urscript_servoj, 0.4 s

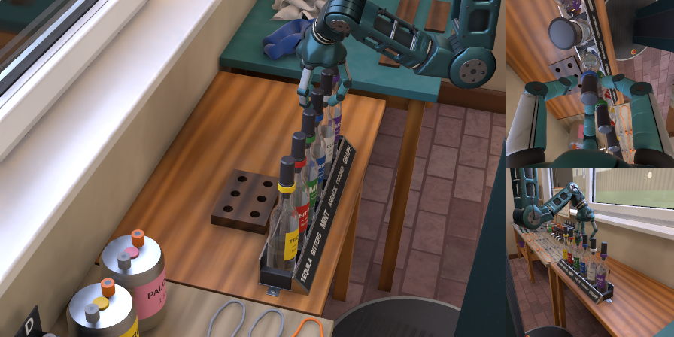R joints -29 -11 131 -37 -99 -126, 321 59 267, 0 0 -100, -78 62 0, 44, tips 0 -30 152, 26 15 152, -26 15 152. Torso joints 826. Base. Camera -208 1405 1174, 36 -71 -60, -88 -46 3
servoj([-0.5081, -0.2000, 2.2896, -0.6466, -1.7348, -2.1912])
rq_move(179)
set_thumb([0.000, -0.030, 0.152])
set_index([0.026, 0.015, 0.152])
set_middle([-0.026, 0.015, 0.152])
set_torso([0.826])
set_base([0.000, 0.000, 0.0000])

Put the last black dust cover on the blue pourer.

servoj([-0.4972, -0.1123, 2.4112, -0.6741, -1.8948, -2.3310])
rq_move(124)
set_thumb([0.000, -0.046, 0.152])
set_index([0.040, 0.023, 0.152])
set_middle([-0.040, 0.023, 0.152])
set_base([0.000, 0.000, 0.0004])
